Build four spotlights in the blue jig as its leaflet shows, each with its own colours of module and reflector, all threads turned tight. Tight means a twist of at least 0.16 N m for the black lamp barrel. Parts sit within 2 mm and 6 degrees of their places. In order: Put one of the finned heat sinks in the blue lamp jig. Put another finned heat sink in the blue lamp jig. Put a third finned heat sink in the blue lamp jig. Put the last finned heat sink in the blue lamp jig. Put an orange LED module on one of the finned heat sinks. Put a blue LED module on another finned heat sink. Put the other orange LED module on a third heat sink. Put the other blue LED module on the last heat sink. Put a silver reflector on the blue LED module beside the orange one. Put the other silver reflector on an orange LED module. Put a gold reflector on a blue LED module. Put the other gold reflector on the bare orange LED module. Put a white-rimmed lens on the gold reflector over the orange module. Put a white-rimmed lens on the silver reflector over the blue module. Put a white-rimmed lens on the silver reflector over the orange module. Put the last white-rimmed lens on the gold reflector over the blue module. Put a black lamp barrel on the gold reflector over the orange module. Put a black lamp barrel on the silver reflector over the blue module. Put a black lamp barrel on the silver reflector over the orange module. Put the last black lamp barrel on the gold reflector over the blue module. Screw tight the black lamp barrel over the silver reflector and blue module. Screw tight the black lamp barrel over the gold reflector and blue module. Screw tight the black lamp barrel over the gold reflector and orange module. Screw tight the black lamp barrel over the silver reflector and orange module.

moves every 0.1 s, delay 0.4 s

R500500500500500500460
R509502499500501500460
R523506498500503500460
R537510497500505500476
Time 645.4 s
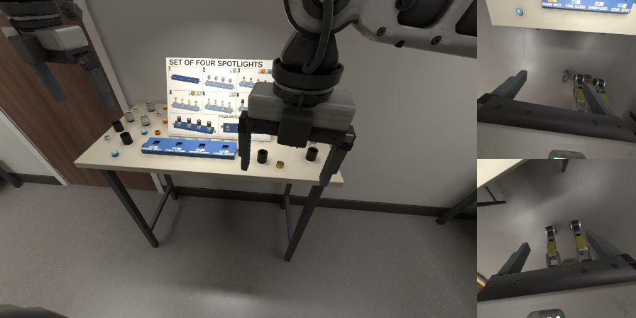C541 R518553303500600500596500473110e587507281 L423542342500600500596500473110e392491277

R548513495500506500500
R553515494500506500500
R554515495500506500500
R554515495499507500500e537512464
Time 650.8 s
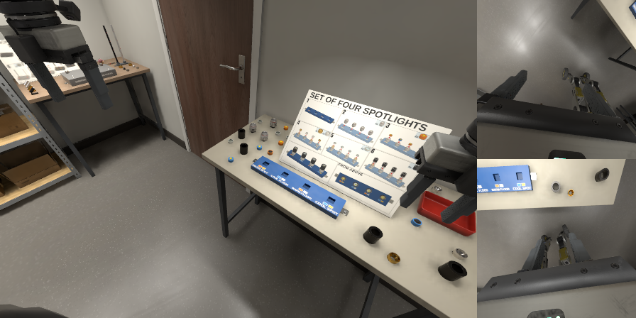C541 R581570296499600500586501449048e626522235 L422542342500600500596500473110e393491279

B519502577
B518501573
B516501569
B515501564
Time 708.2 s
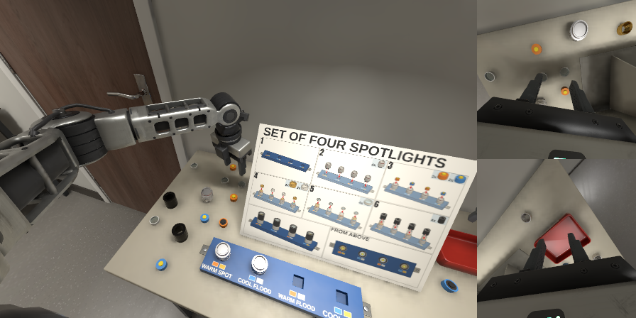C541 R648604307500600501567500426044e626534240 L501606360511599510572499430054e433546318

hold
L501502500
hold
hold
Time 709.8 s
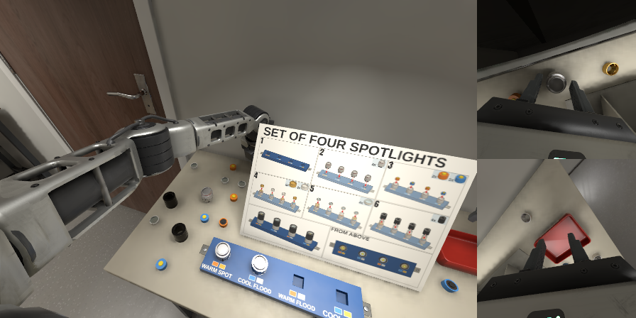C541 R648604307500600501567500426044e626534240 L521619372515598513566500425054e460552317

hold
hold
L500500500500500500492
hold
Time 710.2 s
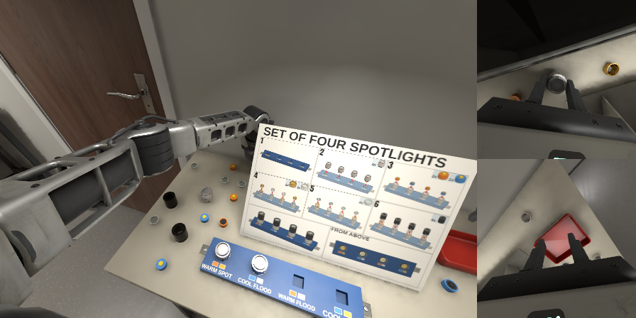C541 R648604307500600501567501426044e626534240 L521619373515598513566500425035e460552317

hold
L500490499
L497481498
L486477495
L474479489499499500500
L464481481499498501500e450490503
L460484474499498501500
L460487467499498501500
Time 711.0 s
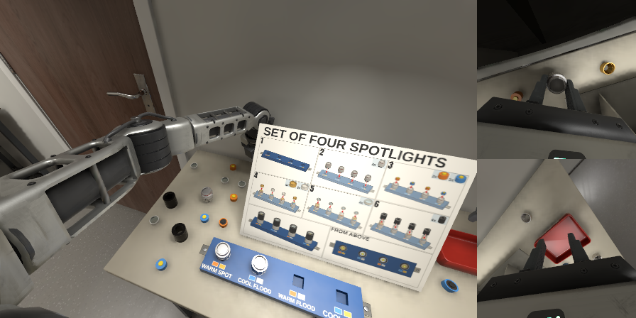C541 R648604307500600501567501426044e626534240 L520615372515598514566500425035e458550318

L463489462498497501500
L470489457498497501500
L476490453499497501500
L485491450499497500500e472494489
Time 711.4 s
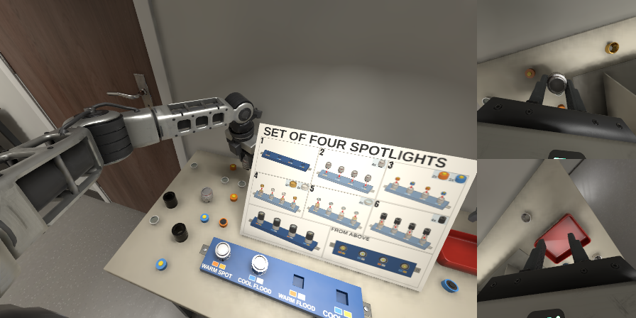C541 R648604307500600501567501426044e626534240 L507607365514598514568500426035e438547319

L493492448499496500500
L502493448499496501500
L510495448499497501500
L518497450499497500500
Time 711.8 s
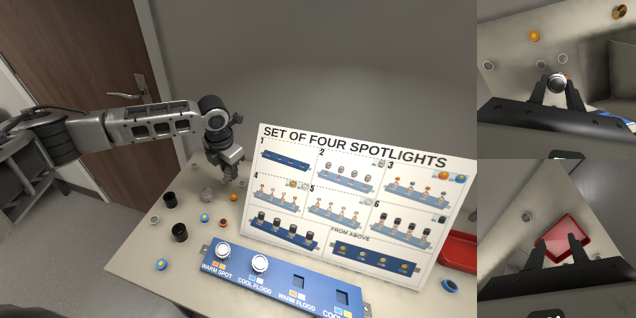C541 R648604307500600501567501426044e626534240 L493602347513598513571501429035e419545314

L523499452499496500500
L529501455499496500500
L533502459500497500500
L536505462500497500500e549510510
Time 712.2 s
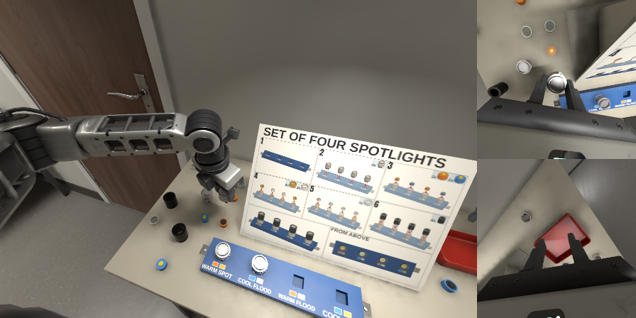C541 R648604307500600501567501426044e626534240 L493599326512598514574500433035e415545312

L539507464500496500500
L541508467500496499500
L541509469500496499500
L539512473501496499500
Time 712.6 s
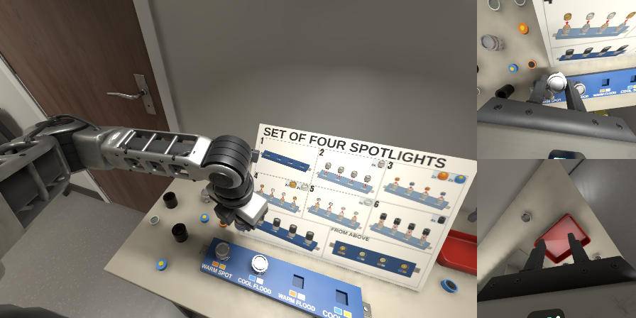C541 R648604307500600500567500426044e626534240 L505599307511598514578500437035e429550316

L536514477501496499500
L526517483501497499500
L516518490501497499500
L507515496
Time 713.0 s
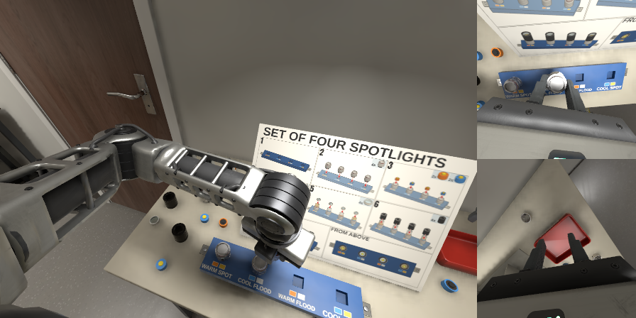C541 R648604307500600500567500426044e626534240 L522603292510598515581500442035e452555317

L503511499
L501506500
hold
hold
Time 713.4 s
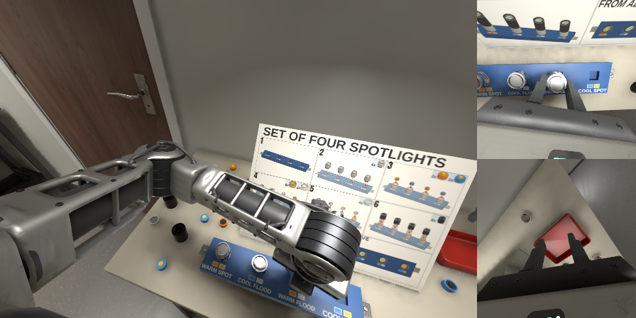C541 R648604307500600501567500426044e626534240 L533610285510598517584501446035e466560312

L499500500
L499501500
hold
L500501500
hold
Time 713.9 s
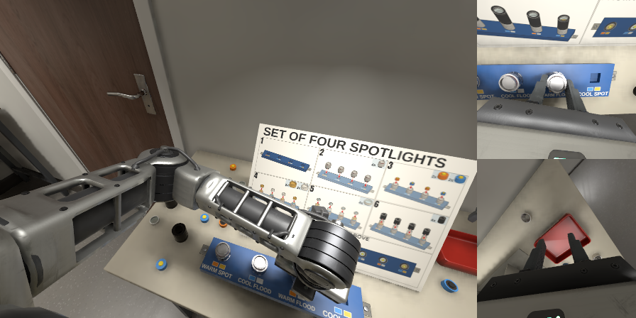C541 R648604307500600501567501426044e626534240 L534613284511598517585500447035e466562311

hold
L500501499500498500500
L500501498500497499500
L501501499500497499500
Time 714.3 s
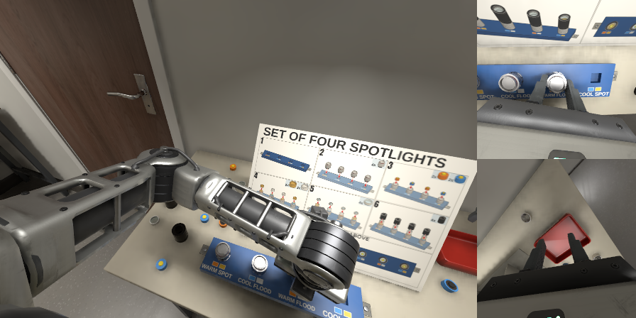C541 R648604307500600501567500426044e626534240 L534613284511598517585500447035e466562311

L500501500500497500500
L500503500500497500500e503498500
L500504500e502499500
L500504500500506500500
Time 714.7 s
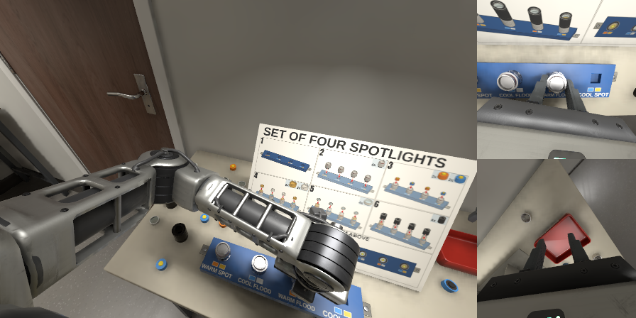C541 R648604307500600501567500426044e626534240 L534614284511598517586500449035e466563311

L500504500500512500500
L500503500500505500500
L500503500500496500500
L500504500
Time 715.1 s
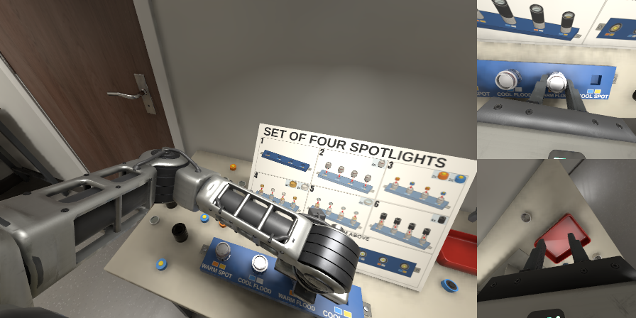C541 R648604307500600501567500426044e626534240 L534614284510598518587500451035e467562311

L500504500500500500500
hold
hold
hold
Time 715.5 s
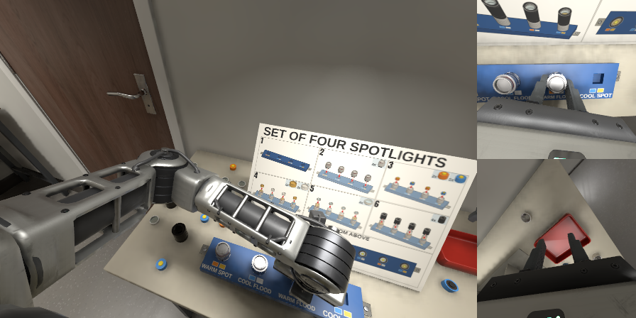C541 R648604307500600501567500426044e626534240 L534616284511598517585500447035e466563311

L500502500500500500515
hold
hold
hold
L500494500
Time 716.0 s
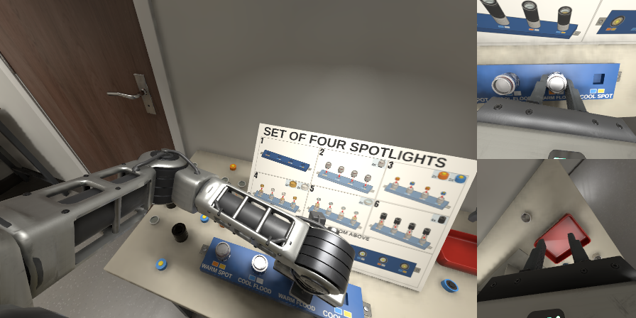C541 R648604307500600501567501426044e626534240 L534616284511598517584500446035e466563311

L499482500499499501500
L493473503499498501500
L484471508498497501500
L473475515497496502504
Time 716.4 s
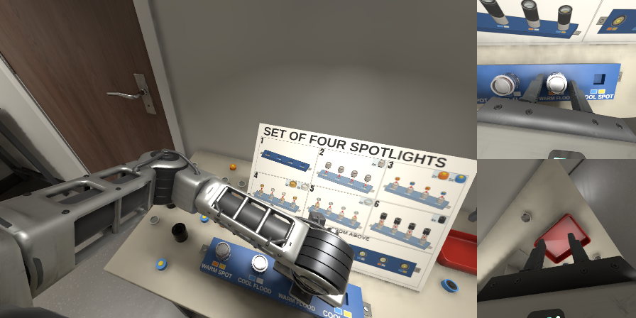C541 R648604307500600501567500426044e626534240 L534617284511598517584500446050e466563311

L464480520496496503500e463486512
L458487524496496502500
L456493526497496502500
L456497526497496502500
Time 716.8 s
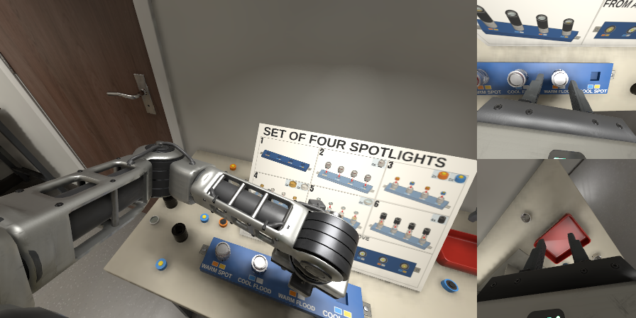C541 R648604307500600501567501426044e625534240 L531607285510598516586500449050e463560313

L457500526497497502500
L457502527497497502500
L457503528498496502500
L457504528498496501500
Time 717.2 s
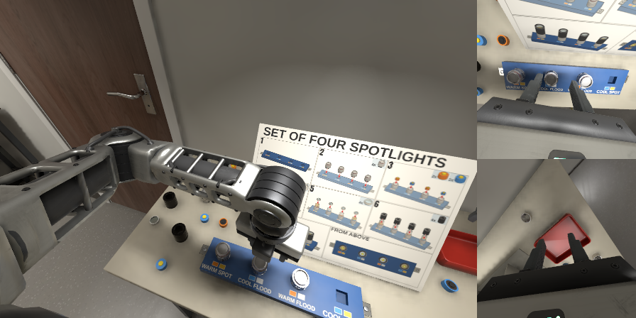C541 R648604307500600501567501426044e626534240 L514601295506599511589499454054e445555317

L458506529497497501500e457488483
L459508529497497501500e463486483
L461509530497496502500e470490484
L467511528497496502500
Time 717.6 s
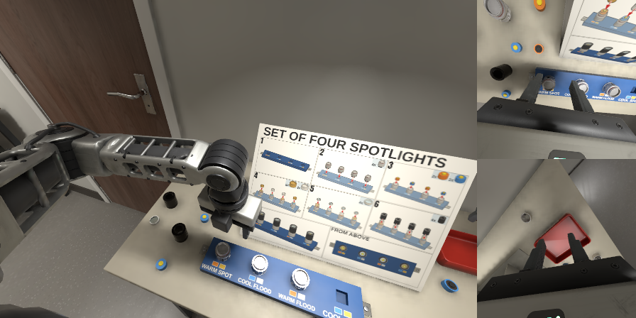C541 R648604307500600501567501426044e626534240 L496601306503600507591500459054e423552313

L477514525497496501500
L487515520498497501500
L495513514
L500508508
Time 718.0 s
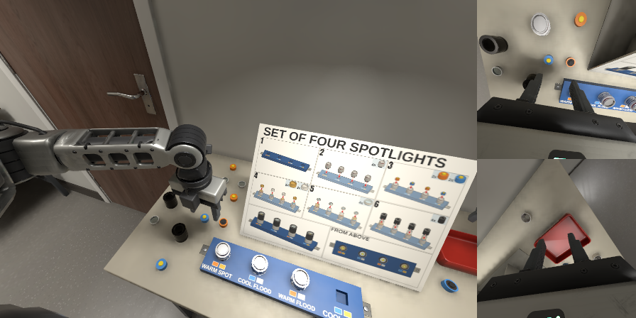C541 R648604307500600501567501426044e626534240 L478605319502600503593499463054e406547306

L501504503
hold
L500500500
hold
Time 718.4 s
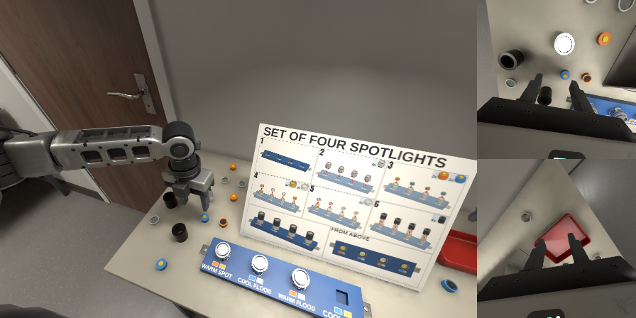C541 R648604307500600501567500426044e626534240 L472610328500600499594499467054e404547304

hold
L504501511
L508502523
L511506529
L510510528
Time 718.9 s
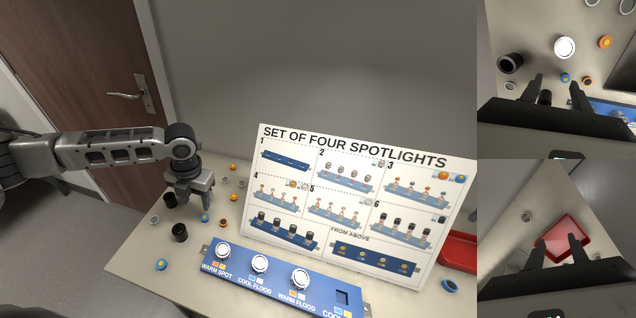C541 R648604307500600501567501426044e626534240 L472611329500600500594500467054e404548304

L507513520
L504514512
L502511506
L501507502
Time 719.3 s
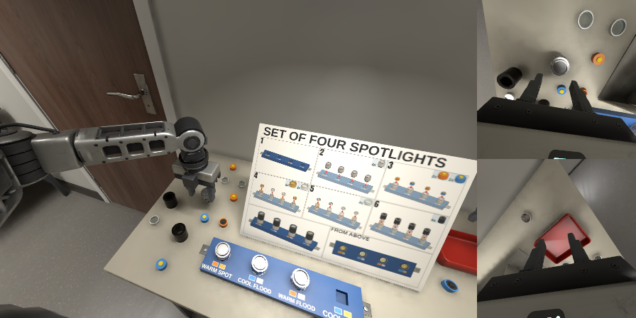C541 R648604307500600501567500426044e626534240 L475613338500600499594500467054e409549307

hold
L500501500
hold
L500500500500499500475
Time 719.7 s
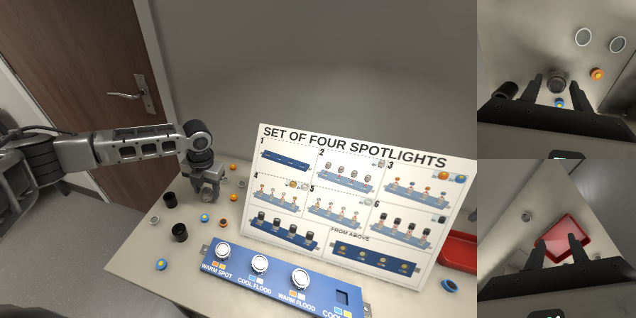C541 R648604307500600501567500426044e626534240 L477618343500600499594500467054e414552309

hold
L500500500500500500500
hold
hold
L500500500500500500492
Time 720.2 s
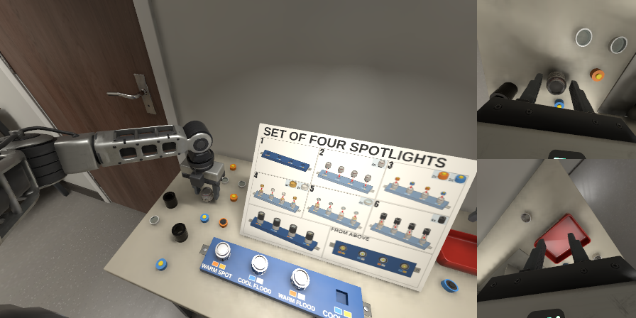C541 R648604307500600501567500426044e626534240 L477619343500600500595500468046e414552309

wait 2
L500490499
L502479496500499500500
L508474486500498500500e499489503
L515475474499498501500
L523478464499498501500
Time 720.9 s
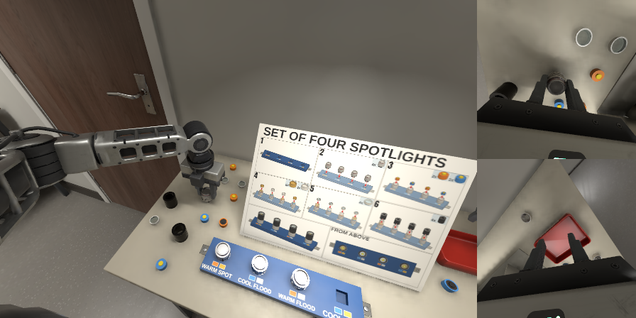C541 R648604307500600501567500426044e626534240 L477619343500600499595500468035e414552309

L528482459499498500500
L531486458499498500500
L533488458499498500500
L536490460500498500500
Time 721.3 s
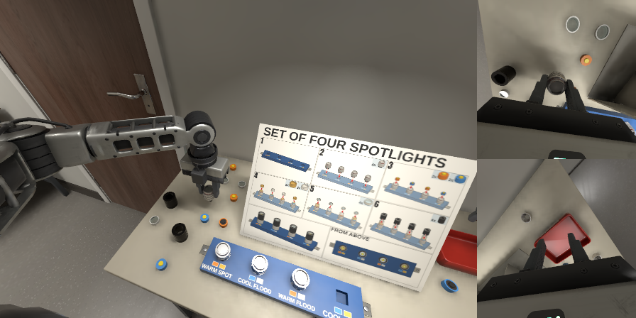C541 R648604307500600501567500426044e626534240 L481608335500600499595500470035e413548310

L538491462500498500500e537504511
L540494464499498500500e543503510
L542496466499497500500
L544497468
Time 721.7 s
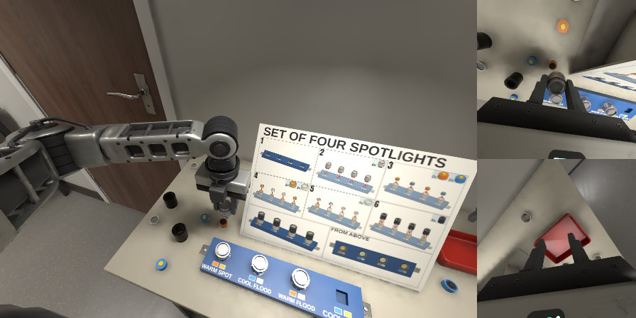C541 R648604307500600500567500426044e626534240 L495602317499600499596500473035e421550313

L545499469500498499500
L546501471501498499500
L546502472501498500500
L547504473500497500500
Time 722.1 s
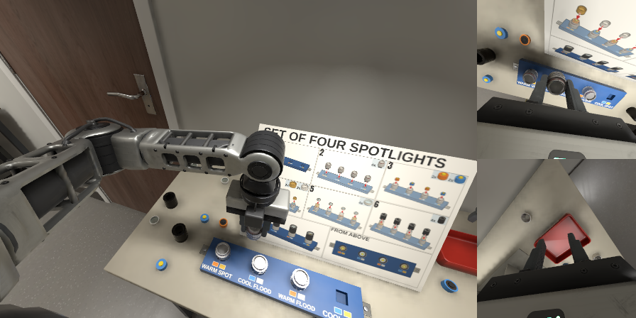C541 R648604307500600501567500426044e626534240 L512600302499600498597501476035e440552317

L548506474500497499500
L546509476500498499500
L543512477500498499500e541501480
L535516482501497499500
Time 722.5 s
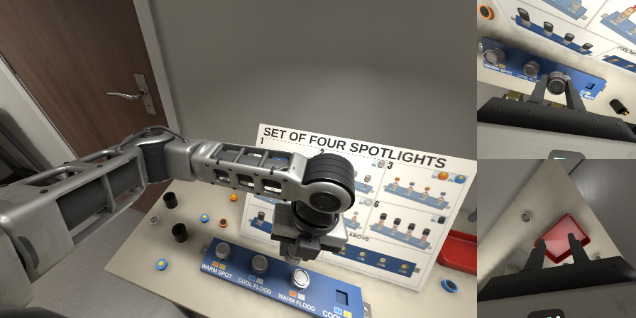C541 R648604307500600500567500426044e626534240 L532600289499600499598501479035e462555315

L525519488501497499500
L513519495
L504516499
L500509500
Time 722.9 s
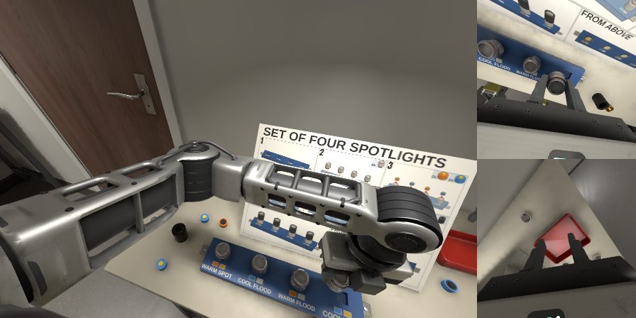C541 R648604307500600501567500426044e626534240 L551605279499600499599501483035e482556307

hold
hold
hold
L500503500500497500500
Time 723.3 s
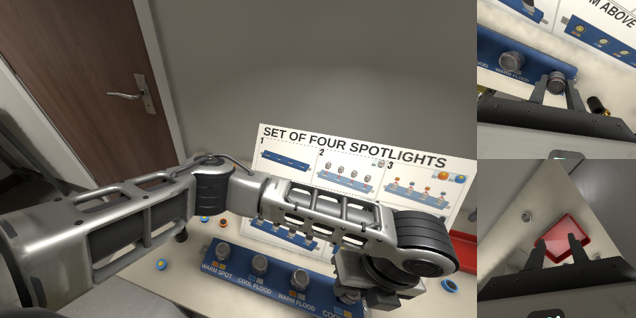C541 R648604307500600501567500426044e626534240 L556612277500600500599500485035e488558302

L500506499500494500500
L500507499500495500500
L500506500
L500504500500506500500
L500504500500512500500
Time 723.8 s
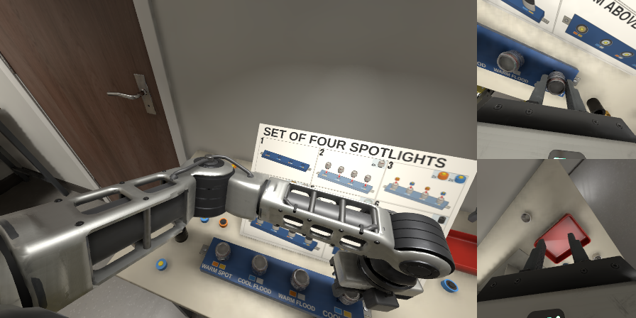C541 R648604307500600501567501426044e626534240 L555613277500600500599500488035e488559302

L500505500500506500500
L500505500500496500500
L500504500
L500503500500499500500
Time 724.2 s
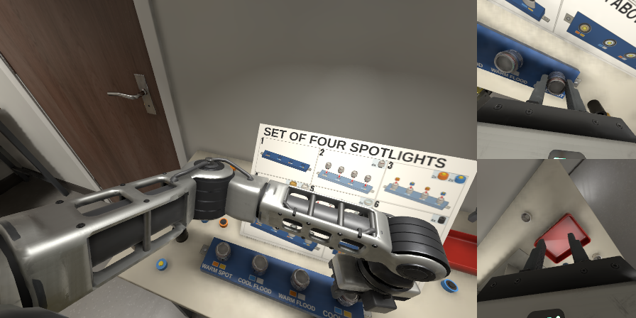C541 R648604307500600501567500426044e626534240 L556615277500600500599500485035e488560302

L500503500500501500500
hold
hold
L500501500500500500515
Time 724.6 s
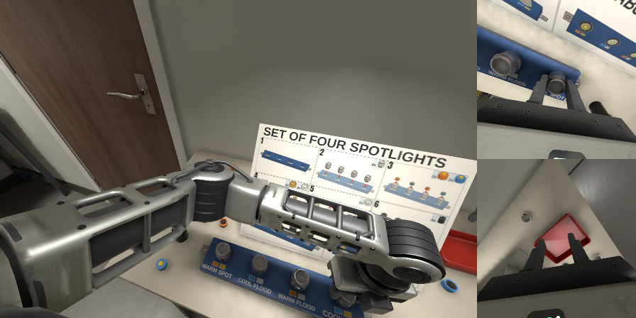C541 R648604307500600501567500426044e626534240 L555617277500600500599500486035e488561301

hold
L500501500
hold
L500495500
L500486500500501500500
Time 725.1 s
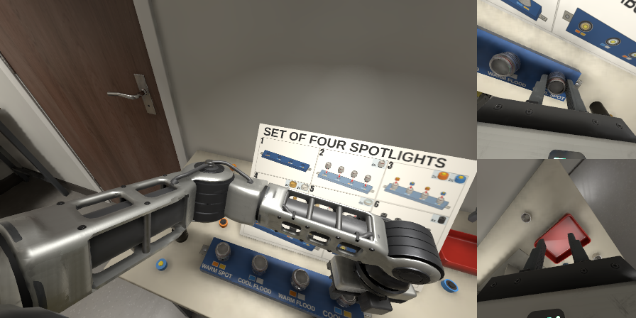C541 R648604307500600501567501426044e626534240 L555617277500600500599500486048e488561301

L498479502500504500500
L493478504501509500500e497486510
L484477510502514500492
L473475517502517500500
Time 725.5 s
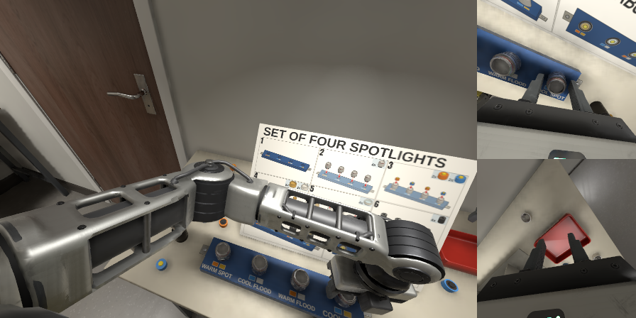C541 R648604307500600501567500426044e626534240 L555616277500600500599500485050e488561301

L463476522502518499500
L457481525502518499500
L454488527502517499500
L453492529502516499500
